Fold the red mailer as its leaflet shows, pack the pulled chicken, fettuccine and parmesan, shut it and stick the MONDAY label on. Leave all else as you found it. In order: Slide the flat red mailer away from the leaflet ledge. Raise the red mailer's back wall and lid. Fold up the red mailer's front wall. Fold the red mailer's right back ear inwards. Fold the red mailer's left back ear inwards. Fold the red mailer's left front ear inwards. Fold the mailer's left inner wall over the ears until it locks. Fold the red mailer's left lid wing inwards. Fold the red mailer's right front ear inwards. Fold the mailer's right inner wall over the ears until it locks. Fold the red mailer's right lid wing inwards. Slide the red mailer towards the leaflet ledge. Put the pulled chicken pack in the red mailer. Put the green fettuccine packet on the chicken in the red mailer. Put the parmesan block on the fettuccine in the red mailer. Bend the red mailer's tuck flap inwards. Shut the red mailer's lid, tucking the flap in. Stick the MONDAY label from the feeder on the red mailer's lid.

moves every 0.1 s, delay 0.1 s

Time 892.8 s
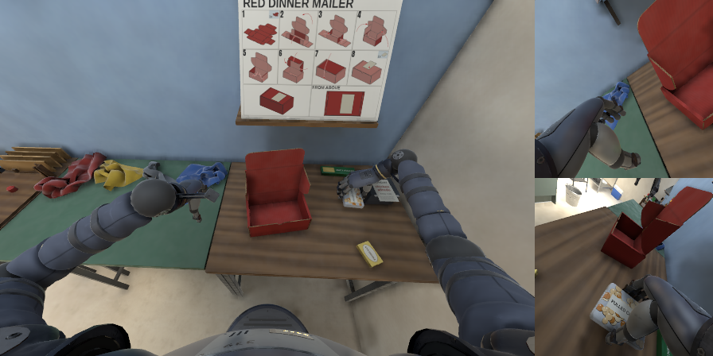C549 R585647357500600500400500508074t516501626i521593627m504587625r488588622l472590609e603604281 L447621326500600500505500400073t515497625i521409626m504410625r488409622l472409609e379598267 E501549

R485487486500520501500
R485494483500524501500
R485498481500526500500
R485498481500526500500t498508500
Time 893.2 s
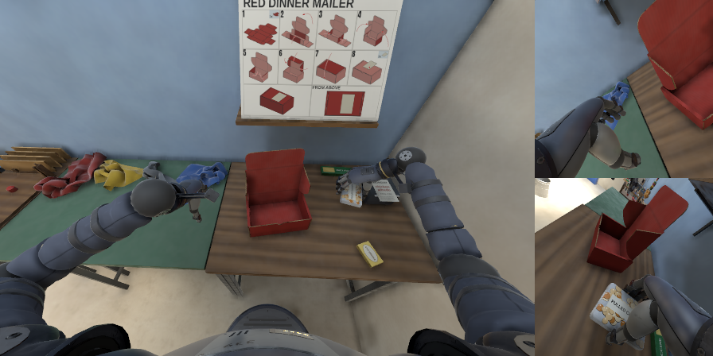C549 R578642351500600500407500537074t516501626i521593627m504587625r488588622l472590609e606611267 L447621326500600500505500400073t515497625i521409626m504410625r488409622l472409609e379598267 E501549

R484498481500526501500
R484498482500526501500
R484499482500526500500
R484499481499526500500
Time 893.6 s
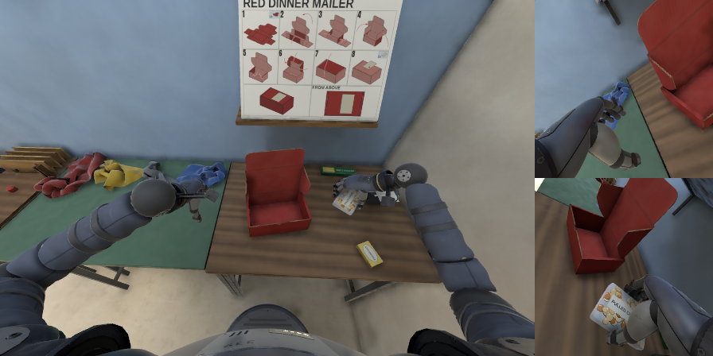C549 R572641343500600500428500569074t515501625i521593627m504587625r488588622l472590609e607616253 L447621326500600500505500400073t515497625i521409626m504410625r488409622l472409609e379598267 E501549

R484499481499526500500
R484499481500526500500
R482499482500525500500
R479498483500523500500
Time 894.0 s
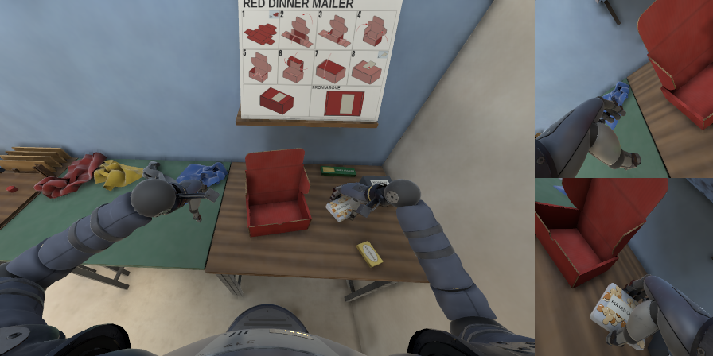C549 R565641335500600500459500591074t515501625i521593627m504586625r488588622l472590609e601622244 L447621326500600500505500400073t515497625i521409626m504410625r488409622l472409609e379598267 E501549

R473499485500519500500
R466499487500515500500
R457499489500510500500
R449499491t500509501i500499500m500491499r500499500
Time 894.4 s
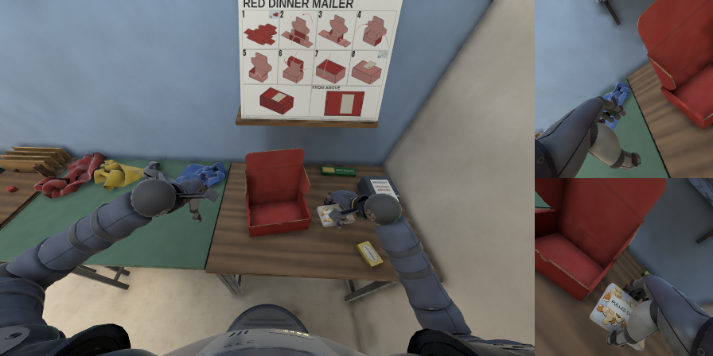C549 R553641329500600500484500599074t515501625i521593627m504586625r488588622l472590609e589629243 L447621326500600500505500400073t515497625i521409626m504410625r488409622l472409609e379598267 E501549

R444500493499501500500
R442499493
R443499496
R445499500e472502523
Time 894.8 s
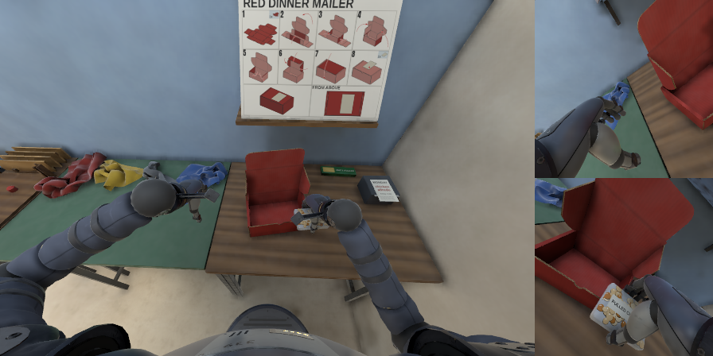C549 R529641326500600500487500599073t515501626i521592627m504587626r488588622l472590609e573634249 L447621326500600500505500400073t515497625i521409626m504410625r488409622l472409609e379598267 E501549

R453501512e489493538
R465503530e498486549
R477503538e498485545
R485502533e500486535
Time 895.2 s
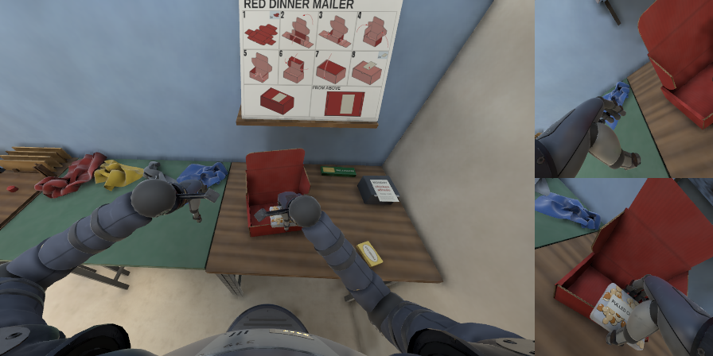C549 R511641334501600500487500599073t515501626i521592627m504587626r488588622l472590609e569630267 L447621326500600500505500400073t515497625i521409626m504410625r488409622l472409609e379598267 E501549

R492501520e502490522
Re503495509
R500499501
hold
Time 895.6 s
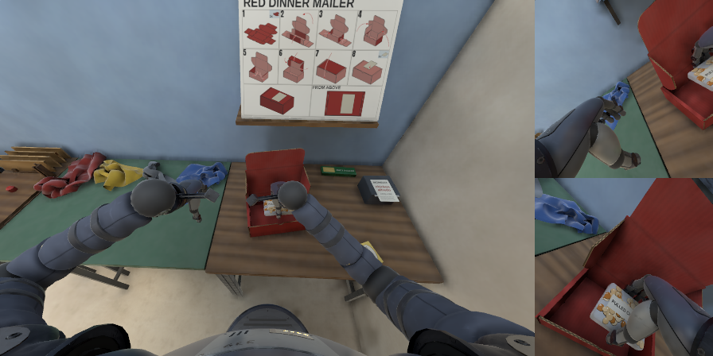C549 R508642341500600499486501599073t515501626i521592627m504587626r488588622l472590609e570627272 L447621326500600500505500400073t515497625i521409626m504410625r488409622l472409609e379598267 E501549

hold
hold
R500506500
R501513499
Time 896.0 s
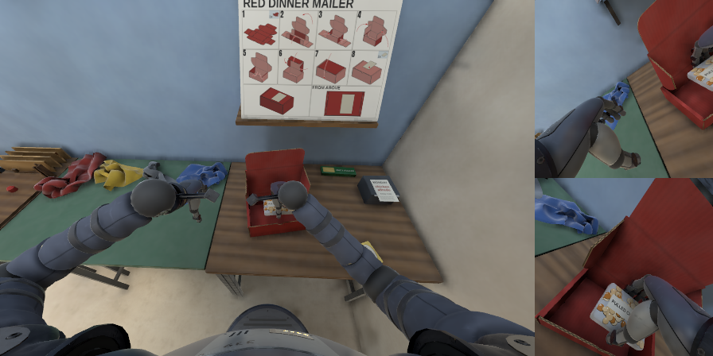C549 R508642341500600500486500599073t515501626i521592627m504587626r488588622l472590609e570627272 L447622326500600500505500400073t515497625i521409626m504410625r488409622l472409609e379598267 E501549

R501524499
R501532500
R501536500t498508500
R500535500
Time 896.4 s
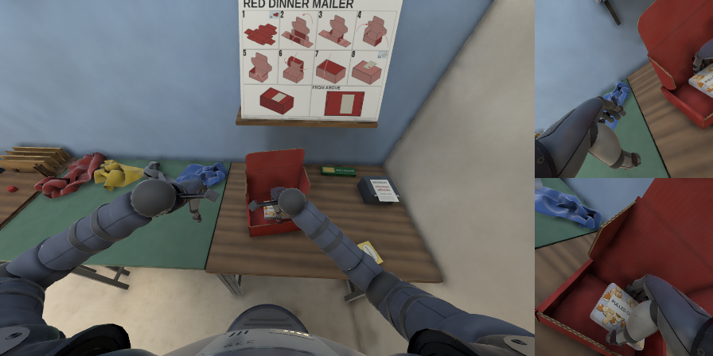C549 R508653341500600499486500599073t515501626i521592627m504587626r488588622l472590609e571629267 L447621326500600500505500400073t515497625i521409626m504410625r488409622l472409609e379598267 E501549

R500529500
R500521500
R500513500501500500500
R500508500t499509501i500499500m501490499r500499500
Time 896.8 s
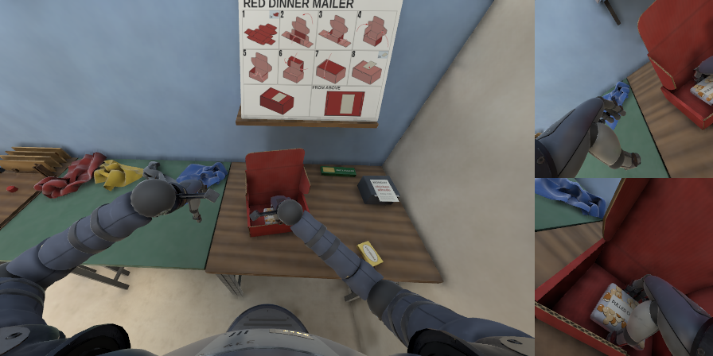C549 R508665341500600499486501599073t515501625i521592627m504586626r488587622l472590609e571630264 L447621326500600500505500400073t515497625i521409626m504410625r488409622l472409609e379598267 E501549

hold
hold
R500500499
hold
hold
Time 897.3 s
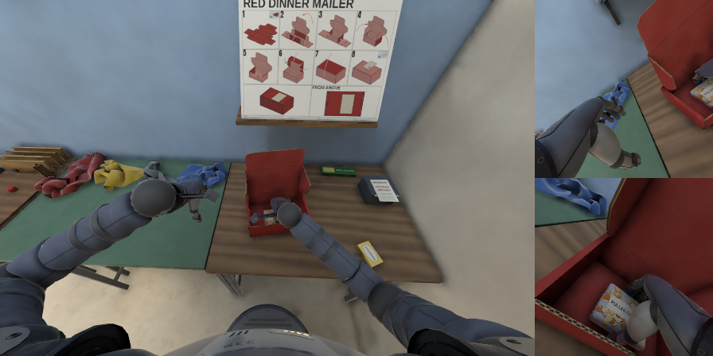C549 R508666341500600500486500599073t515500625i521591627m504586626r488587622l472590609e571630263 L447621326500600500505500400073t515497625i521409626m504410625r488409622l472409609e379598267 E501549

hold
Rt500505501m500495500
Rt500501500m500499500
Rt500499500i500502500m500501500r500502500l500501499
Rt500498500i500503500m500502500r500503500l500502499
Rl500503499
Rm500501500
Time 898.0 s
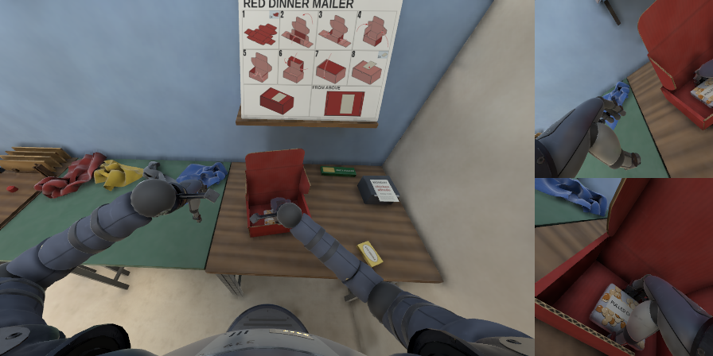C549 R508666341500600500486500599078t515498625i521593627m504588626r488589622l472591608e571630263 L447621326500600500505500400073t515497625i521409626m504410625r488409622l472409609e379598267 E501549

Rt500501500m500501500
Rt500502500
Rt500502500
hold
R500496500
R500487500501500500500
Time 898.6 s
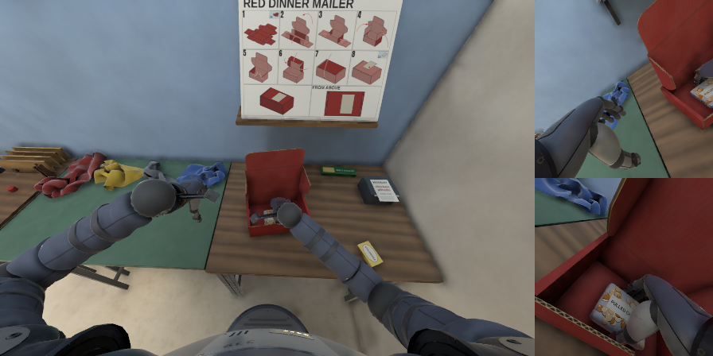C549 R508666341500600500486500599077t515499625i521594627m504589626r488590622l472593608e571630263 L447621326500600500505500400073t515497625i521409626m504410625r488409622l472409609e379598267 E501549

R500473500502500500500i500499500e503497507
R501458500503500500500i500496500e503495512
R503453495t500499500i500498500m500504500r500504500l500503499e503495510
R507459486t500498500i500503499m500509500r500509500l500506498e505497504
